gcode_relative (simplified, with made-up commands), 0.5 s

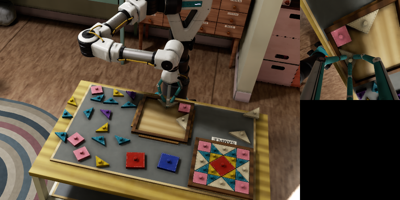R 428 -145 858, 0 1 -100, 28 -96 -1, 24, tips 0 -18 200, 16 9 200, -16 9 200. Base. Camera 1579 -434 1992, -71 13 -69, 13 99 5

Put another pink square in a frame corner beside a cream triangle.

G91 G1 X-25.5 Y-63.3 Z29.7 A0.1 B0.0 C1.1 S22.5
M100 (middle) 1.2 -0.1 0.0
